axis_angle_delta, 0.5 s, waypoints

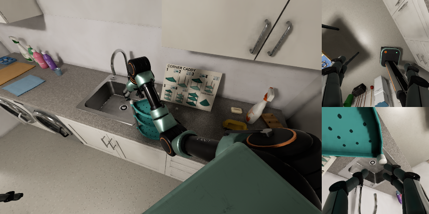R 646 -187 299, 39 10 -92, -2 99 10, 33, tips 0 -25 145, 12 27 148, -12 24 147. L 383 352 348, 0 0 -100, 0 -100 0, 126, tips 0 75 145, 12 -74 147, -12 -74 147. Base. Head -32 48. Camera 124 -42 783, 56 -35 -75, -53 -85 0

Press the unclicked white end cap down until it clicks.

right position: -0.3 0.1 0.2; rotation: -0.80 -0.60 -0.01 0.4; gripper: 3.1; thumb: 0.0 0.0 0.0; index: 0.0 -0.3 -0.1; middle: 0.0 0.0 0.0
left position: -0.3 0.1 0.1; rotation: -0.28 -0.94 0.19 0.1
base: 0.0 0.0 0.0
head: 0.1 0.0
